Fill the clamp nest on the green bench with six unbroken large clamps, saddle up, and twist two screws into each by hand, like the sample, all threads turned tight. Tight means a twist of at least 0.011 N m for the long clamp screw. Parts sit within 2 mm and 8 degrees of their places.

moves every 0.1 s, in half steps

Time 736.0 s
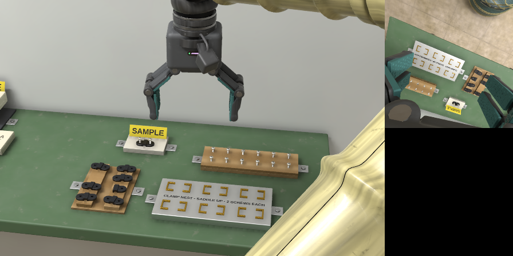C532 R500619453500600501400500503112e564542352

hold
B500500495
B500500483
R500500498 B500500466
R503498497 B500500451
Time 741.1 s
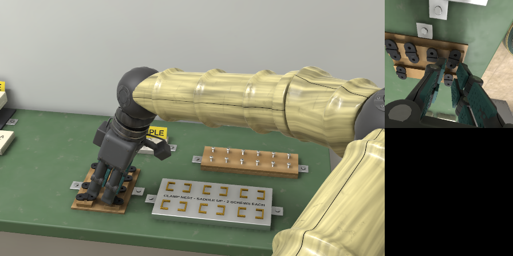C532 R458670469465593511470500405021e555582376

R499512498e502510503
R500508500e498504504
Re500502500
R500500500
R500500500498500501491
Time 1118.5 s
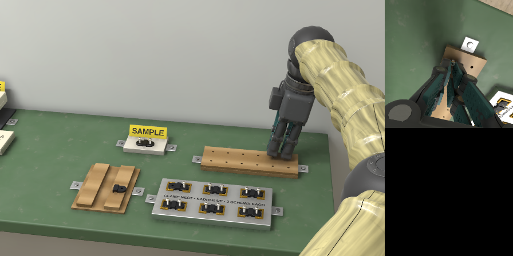C532 R545671503483598502490500401006e557608382

hold
hold
R500484500
R496470498500496500500
R476460488500484500500
R454464477500470500500e511484487
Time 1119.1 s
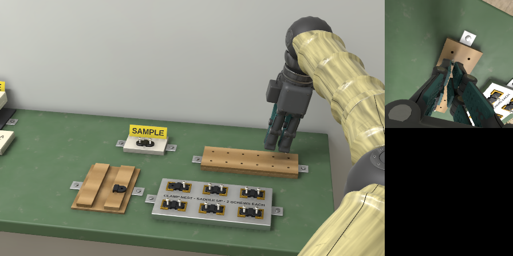C532 R542665502483598500498500400006e557605381

R428476466500458500500e514484485
R410490454500448500500e515488484
R395498448498440501500e511492487
R390500444498434501500e505496494
R390500444498432501500e498496501
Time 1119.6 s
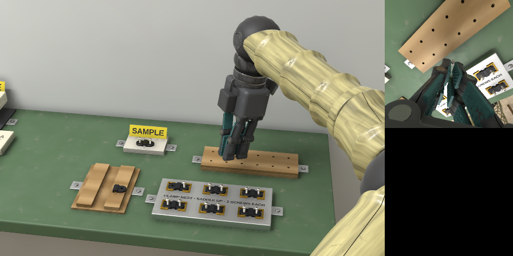C532 R517663489485599492548500412006e561602378

R393500444498430501500e492492506
R397500447498432501500e487494512
R403500452498436501500e485500513
R418500458498444501500
R434502467498454501500
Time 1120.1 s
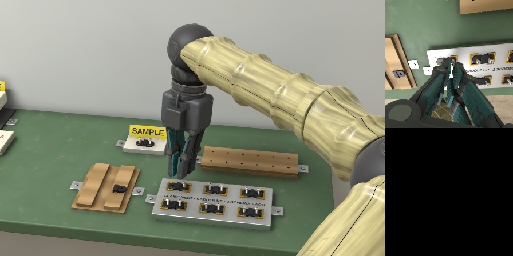C532 R493663476492599485588500452006e558601380

R454508477498466501500
R472516488498480501500
R489516495498492501500
R496512498
hold
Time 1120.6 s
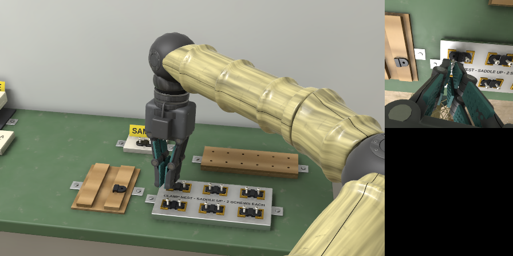C532 R488666473494598483593500464006e556601382

hold
hold
R504500502502498506500e509516496
R507502502503498510500
R507504502501500509500
R501502502
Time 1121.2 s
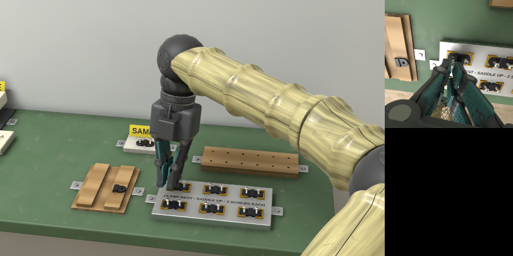C532 R489667474489598485593505465006e558604380

R497502500
hold
R500504500
hold
R497502500
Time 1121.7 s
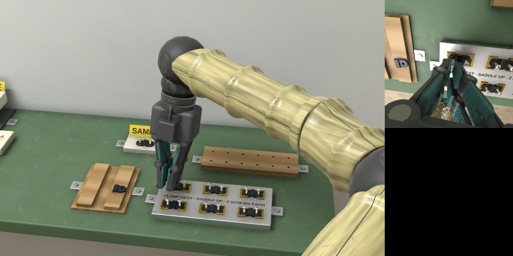C532 R488668474488598485593505465006e558604380

hold
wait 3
R500502500
R500504500
R500506500
R500506500
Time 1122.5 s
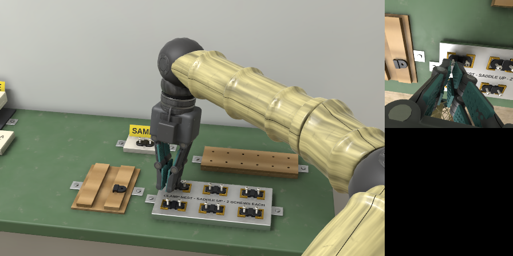C532 R488669474489598484593505465006e558605380

hold
hold
R494502502498542494500e498494501
R488502507497584490500
R487502509497602492500e502482496
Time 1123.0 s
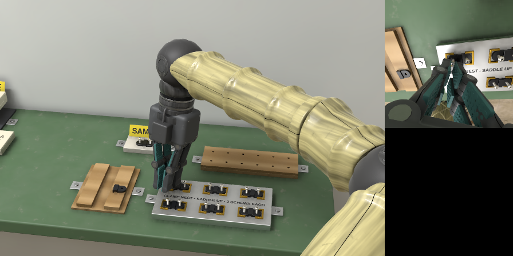C532 R487669475488598487579502439006e558603380

R489502513498604497500e507488492
R493502515500604500500e512486486
R496502515500602500500e511484487
R498502514500600500500e509476486
R501502514500600500500e506474488
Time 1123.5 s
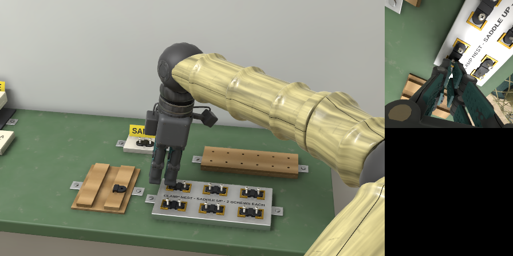C532 R485669478483599501497500400006e560598377

R505502514500598500500e501472492
R507502512500598500500e499466491
R509502513500598500500e494464495
R510502510500596500500e490464497
R510502507500590500500e487464499
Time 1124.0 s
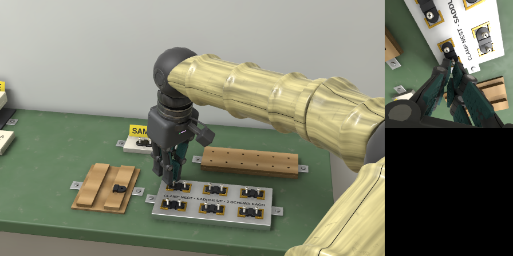C532 R487669482490599514419500441006e559589376

R511502505500572500500e487468499
R506502501500536500506
R495502496500474500500
R488500494500424500500e514532499
R487498492500406500500e516542501
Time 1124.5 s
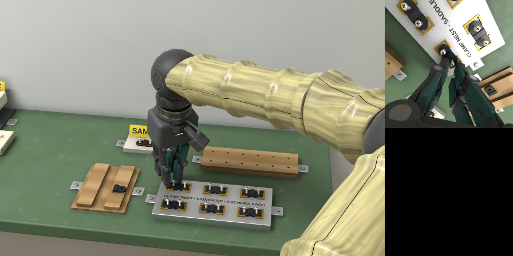C532 R487669482491598515416500446012e559588376

R490498490500404500500e512542503
R492500489500402500500e508538504
R493500488500400500500e501536509
R494500485500400500500e499530508
R497498485500398500500e495528511
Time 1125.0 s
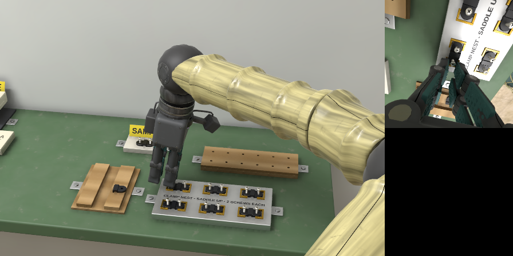C532 R485669479483599502491500400012e560598377

R501498484498398501500e491524514
R504498485498398501500e489518513
R508500487500398500500e488516514
R507498490500410500500e488510511
R507500492500430500495e490506510
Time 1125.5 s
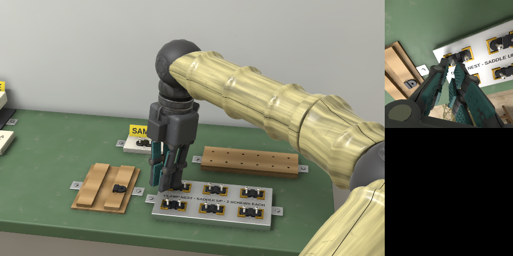C532 R487669475488598487574500432012e558602380

R502500499500486500500e498500501
R494500505500554500500e506498495
R490500510500594500497e512492489
R491500514500606500500e512484486
R493500515500606500500e509478489
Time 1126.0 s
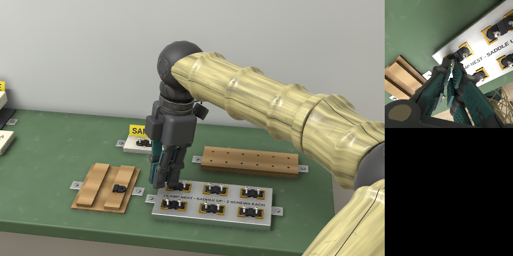C532 R486669476484598494538500407006e559601379

R498500514500602500500e509474486
R501500514500602500500e506474488
R503500515500600500500e503472490
R505500514500596500500e500466490
R508500511500596500500e495464494
